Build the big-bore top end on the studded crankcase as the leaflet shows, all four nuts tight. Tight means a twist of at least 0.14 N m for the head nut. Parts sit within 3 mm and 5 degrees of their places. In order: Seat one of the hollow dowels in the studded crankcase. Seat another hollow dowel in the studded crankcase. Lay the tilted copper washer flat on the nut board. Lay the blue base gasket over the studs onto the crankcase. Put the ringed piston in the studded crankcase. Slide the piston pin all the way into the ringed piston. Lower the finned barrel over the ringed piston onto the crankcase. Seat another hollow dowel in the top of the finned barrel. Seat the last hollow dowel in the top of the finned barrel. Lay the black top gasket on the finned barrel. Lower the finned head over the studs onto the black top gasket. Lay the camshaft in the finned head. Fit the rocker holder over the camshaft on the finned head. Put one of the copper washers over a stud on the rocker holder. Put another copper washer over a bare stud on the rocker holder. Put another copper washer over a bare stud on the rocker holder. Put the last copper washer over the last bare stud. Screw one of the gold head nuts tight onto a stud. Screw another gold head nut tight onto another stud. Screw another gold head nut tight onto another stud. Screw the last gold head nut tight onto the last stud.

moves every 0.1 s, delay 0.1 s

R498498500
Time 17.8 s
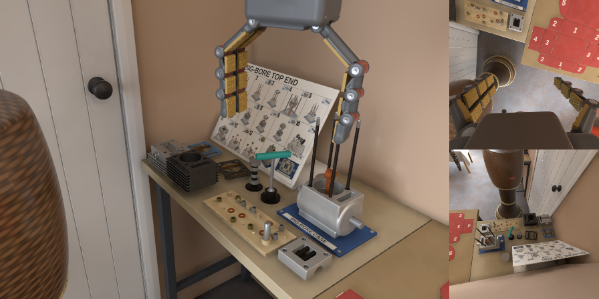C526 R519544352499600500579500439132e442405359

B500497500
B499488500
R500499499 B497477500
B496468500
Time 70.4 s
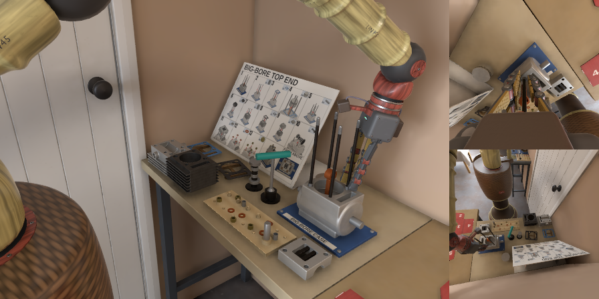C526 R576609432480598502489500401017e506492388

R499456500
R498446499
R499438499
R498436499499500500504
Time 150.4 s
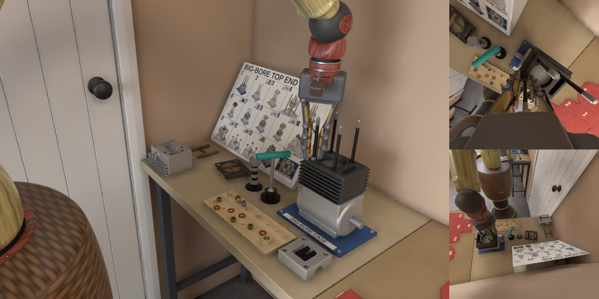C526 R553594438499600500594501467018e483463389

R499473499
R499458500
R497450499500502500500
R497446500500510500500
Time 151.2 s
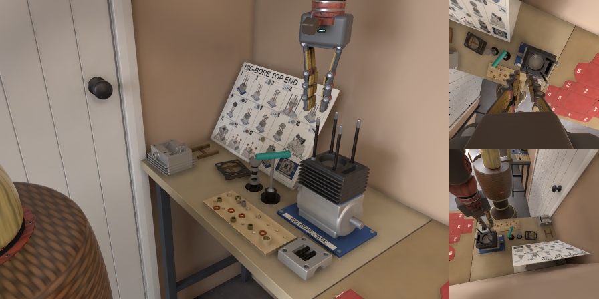C526 R550565439499600501580501440018e473450383

R462496508500547500500
R462499507500548501500
R463502508500548501500
R464506507500547501500
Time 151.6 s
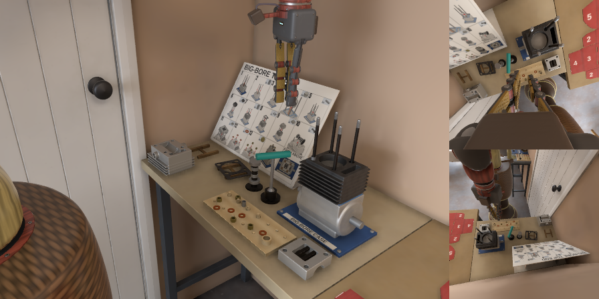C526 R535563442501600500522500402018e463444382

R466511506500547501500
R470518505500548501500
R476525505501546501500
R483535503501537501500
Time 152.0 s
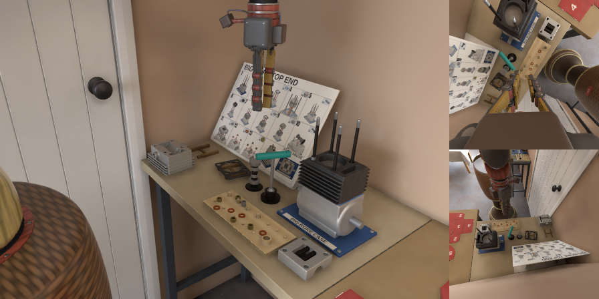C526 R519570446500600500445500417018e456443384

R490543501500526500500
R495553500500513500500
R499559499
R500562498
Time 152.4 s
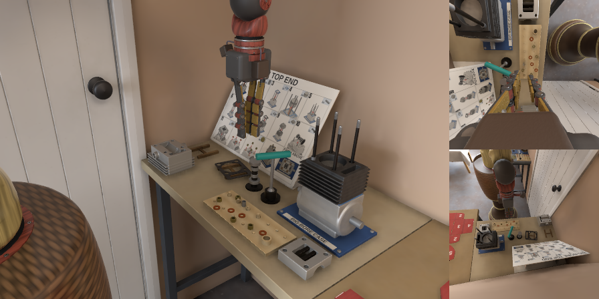C526 R515588447500600499421500438018e460449390

R500561498501500500500
R500557499
R500552499
R500540499
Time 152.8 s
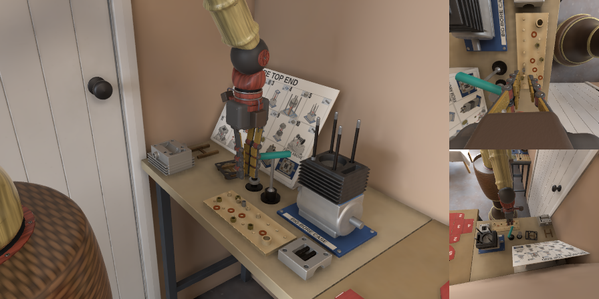C526 R515618447499600499421499439018e471467401

R500528498
R500513499
hold
hold
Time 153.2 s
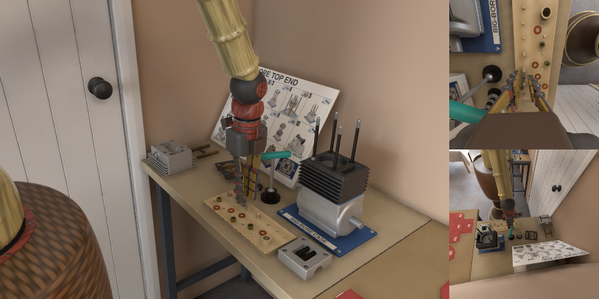C526 R515629447500600500421500439018e474473403

hold
hold
hold
R501499499
hold
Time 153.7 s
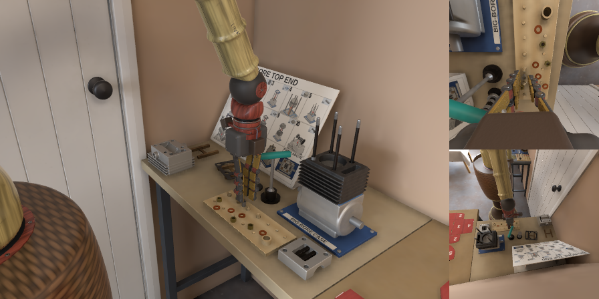C526 R515629447500600500421500439018e474473403

R501498498
hold
hold
hold
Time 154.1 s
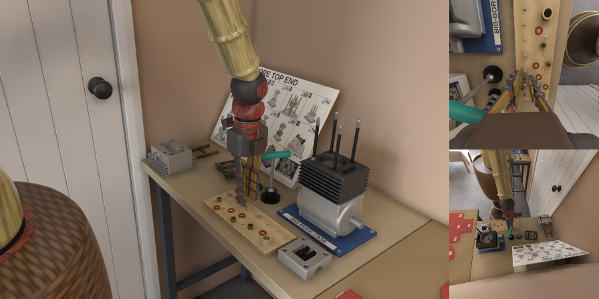C526 R515629446500600500421500439018e474473403

R500503499
R500507498
R500508498
R500506499
R500503499
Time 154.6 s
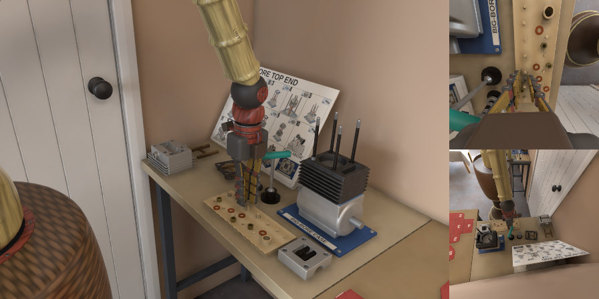C526 R516632446500600500421500439018e475475404

hold
hold
R499498499500500500482
hold
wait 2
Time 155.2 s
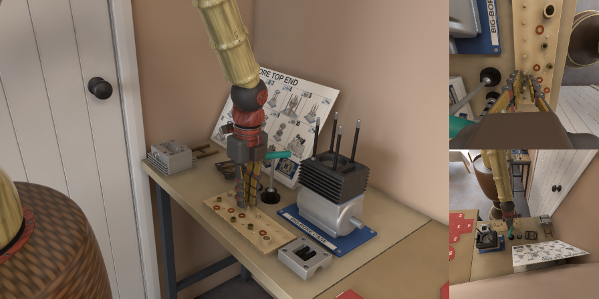C526 R515633446500600500421500439018e475476404

hold
hold
hold
hold
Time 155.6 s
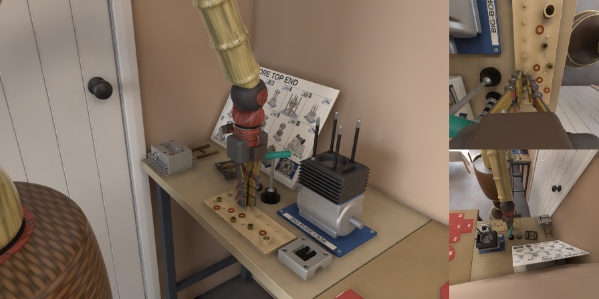C526 R515633446500600500421500439010e475476404

hold
hold
R500486499
R500472499
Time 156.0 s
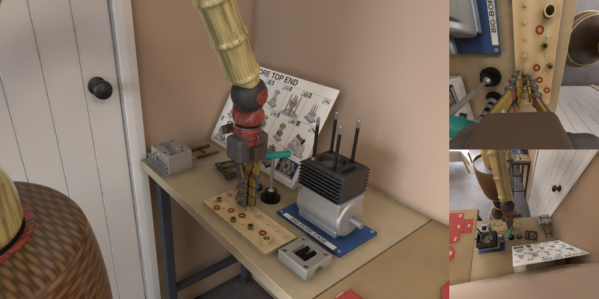C526 R515633446500600500421500439010e475476404

R500456499
R499446498
R500437499
R500434500
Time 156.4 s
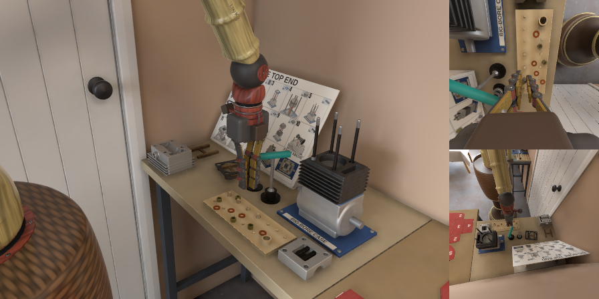C526 R516616446500600500421500439010e470464398

R500433500
R501432499
R506433497
R514436496
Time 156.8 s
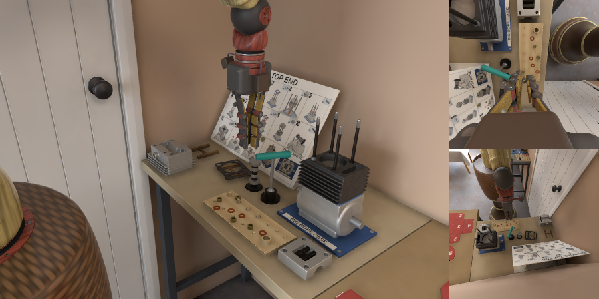C526 R516588446500600500421501439010e460449389

R531446492
R547460488
R559477486500500500500
R564490484
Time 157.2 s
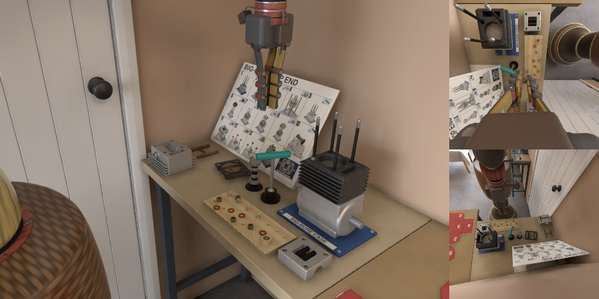C526 R528565443500600500421500439010e460443382

R565497483
R564498483
R560499483
R554499485
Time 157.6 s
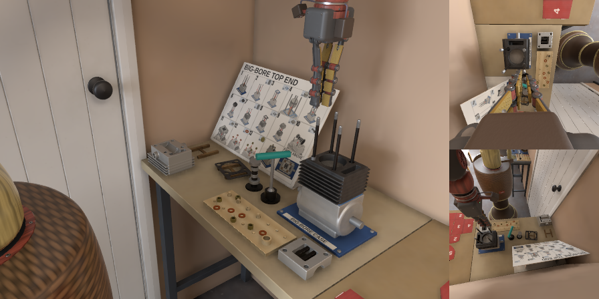C526 R559563436499600500421499439010e480454382

R539503489
R523507493
R510505497
hold
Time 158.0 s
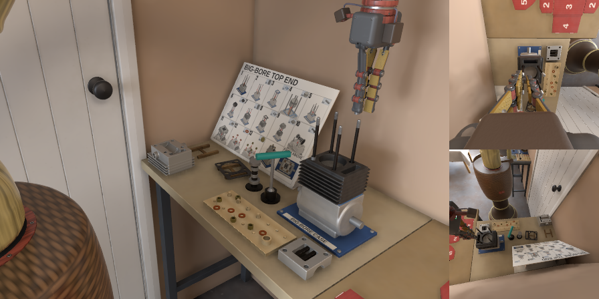C526 R575565431499600500421500439010e488461383

hold
R498499500
hold
hold
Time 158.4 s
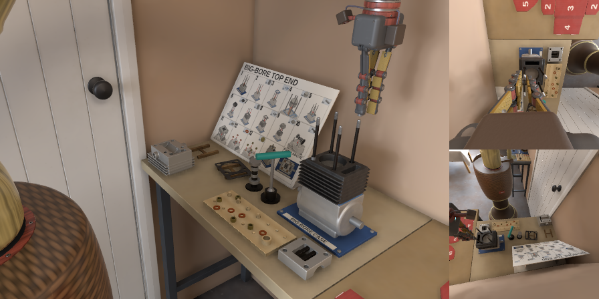C526 R575565432500600500421500439010e488461383

R498498500
R497498500
hold
hold
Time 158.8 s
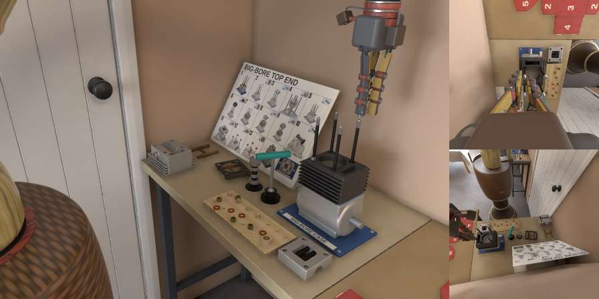C526 R575565432500600500421500439010e487461383

hold
R499500500
R499502500
R498505500
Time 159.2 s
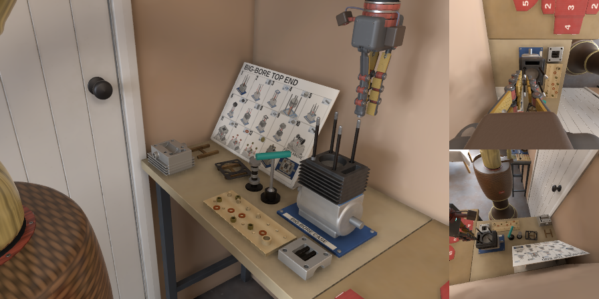C526 R575566432500600500421500439010e488461383

R498507499
R498504499
hold
hold
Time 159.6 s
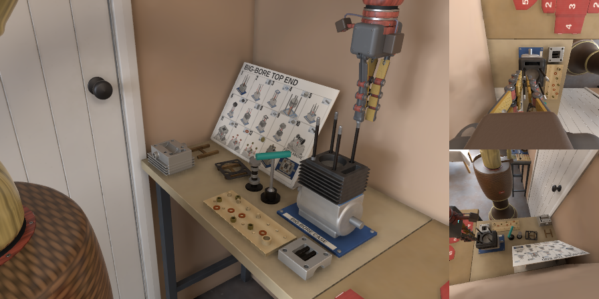C526 R575569432500600500421500439010e488462383

hold
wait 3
R498497500
hold
hold
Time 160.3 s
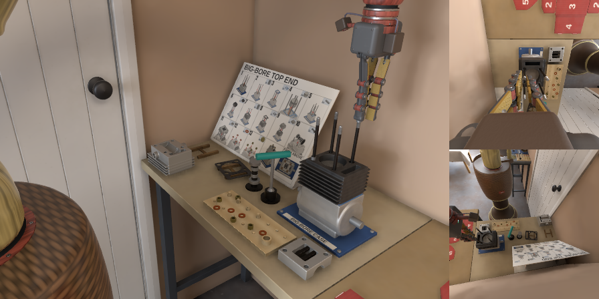C526 R575568432500600500421500439010e488462383

hold
R498508499
R498519500
R499531500
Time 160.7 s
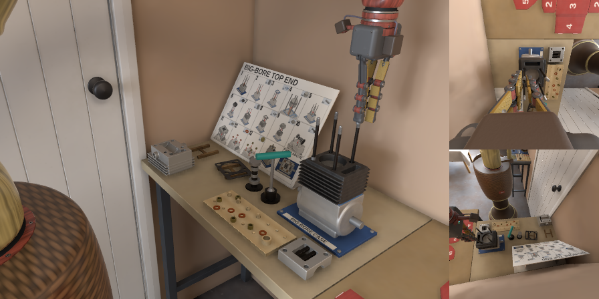C526 R575573432500600500421500439010e489463384

R499536500
R498537499500500500500
R498530500
R498521500
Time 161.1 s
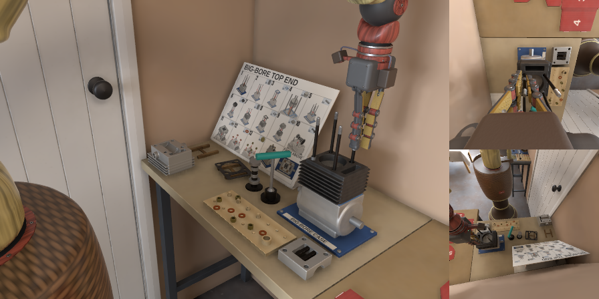C526 R575587432499600500421499439010e492469385

R498513499
R498508499
R498507500
R498504500
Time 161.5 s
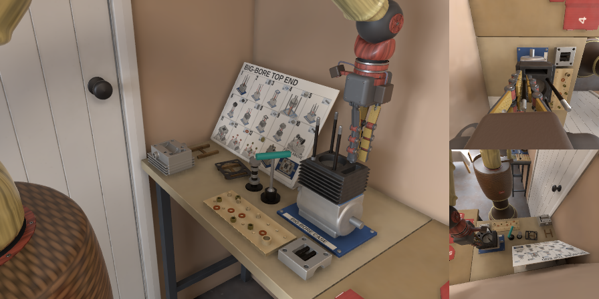C526 R575593432500600500421500439010e494472386

hold
hold
R498500500
R498497500
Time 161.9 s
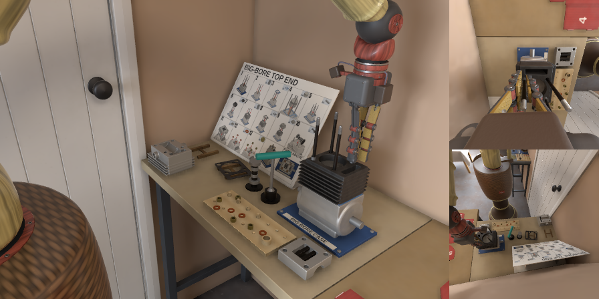C526 R575593432500600500421500439010e494473386

hold
hold
hold
R497497499
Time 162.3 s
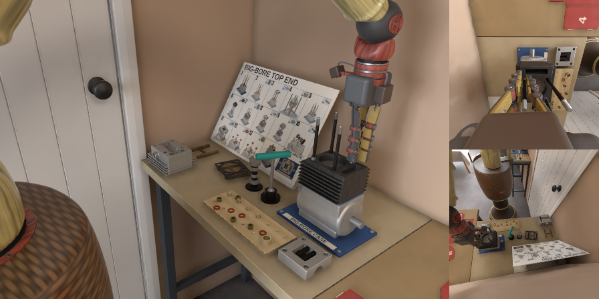C526 R575593432500600500421500439010e494472386

R498497498
Re507503504
R500498499
hold
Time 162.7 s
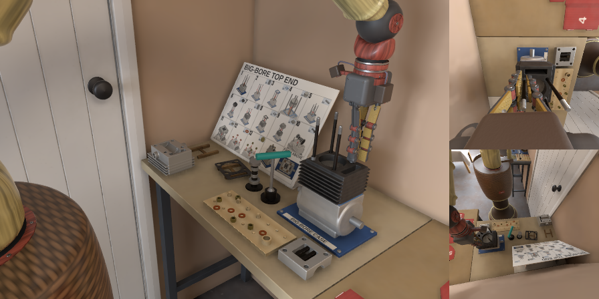C526 R575593431500600500421500439010e494472386

R500498501
hold
R498498502
hold
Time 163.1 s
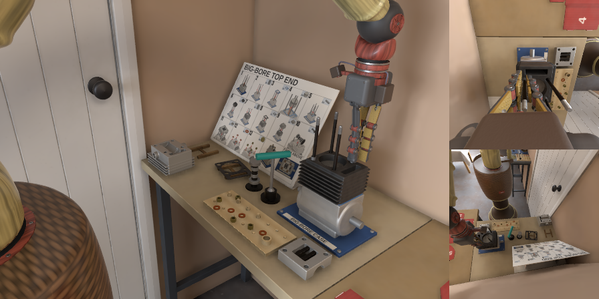C526 R575593432500600500421500439010e494472386

R497499501
R497499500
hold
R497498499
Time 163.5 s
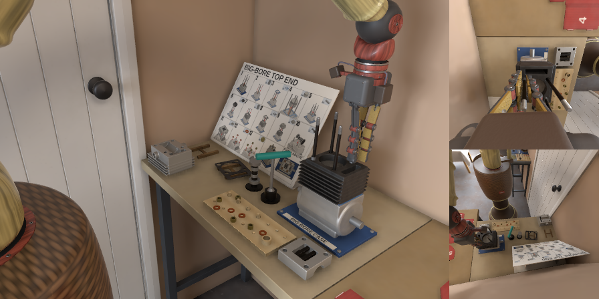C526 R575593432500600500421500439010e494472387

R498498498
R499499498
R499499499
R499500500
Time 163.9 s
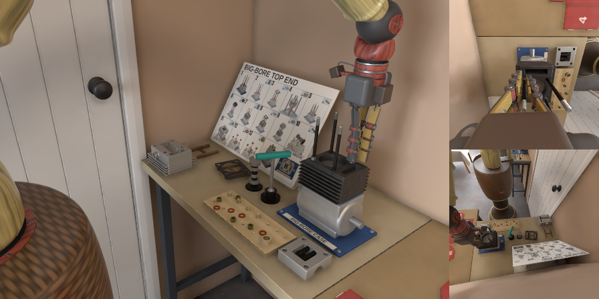C526 R575593432500600500421500439010e494472386

R499501500
R498502500
hold
R498501500
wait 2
R498499500
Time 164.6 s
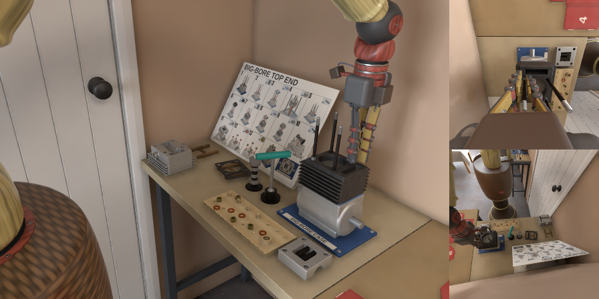C526 R575593432500600500421500439010e494472387

R498497500500500500510
R498497500500500500505
hold
hold
hold
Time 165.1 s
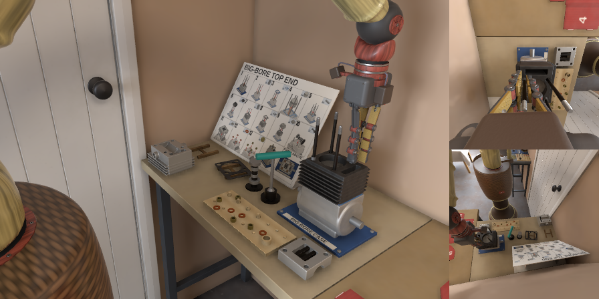C526 R575593432500600500421500439011e494472387

hold
R499497499
R499494499
R499490499
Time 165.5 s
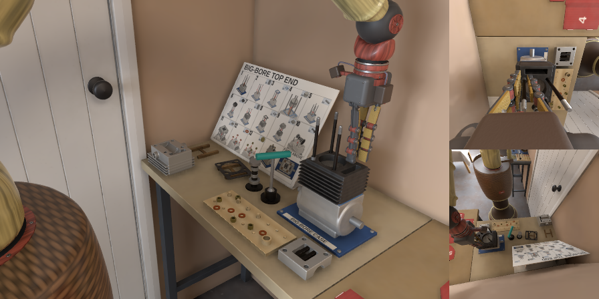C526 R575592432500600500421500439015e494471386

R499491500
hold
R498499500
hold
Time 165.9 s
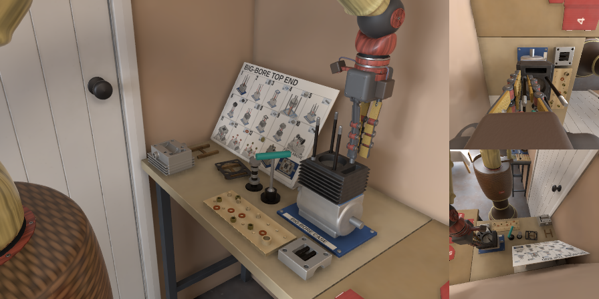C526 R575591432500600500421500439015e494471386

R498498499500500500494
hold
hold
hold
